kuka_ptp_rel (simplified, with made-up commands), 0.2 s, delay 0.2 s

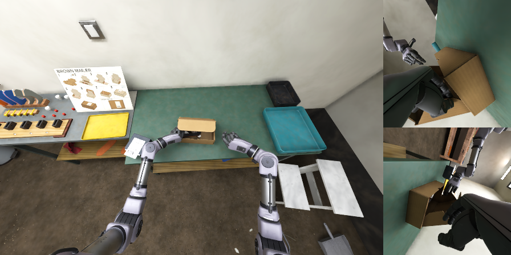R joints 3 12 109 73 -61 -134, 551 -157 158, 91 28 -31, -29 96 2, 28, tips 15 25 124, 22 68 125, 5 68 125, -11 40 66, -27 38 60. L joints 2 2 96 73 -46 -160, 583 137 101, 99 -10 -11, 11 99 7, 0, tips 15 -38 124, 21 -51 124, 5 -50 124, -12 -43 54, -28 -40 51. Torso joints 509. Base. Head 8 62. Camera 224 9 803, 46 7 -88, 14 -99 0

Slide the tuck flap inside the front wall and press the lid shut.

R: PTP_REL {A1 8.90, A2 -4.30, A3 -4.82, A4 -2.15, A5 -10.88, A6 12.99}
R: GRIP(28.2)
L: PTP_REL {A1 -0.06, A2 0.01, A3 0.05, A4 0.00, A5 0.00, A6 0.01}
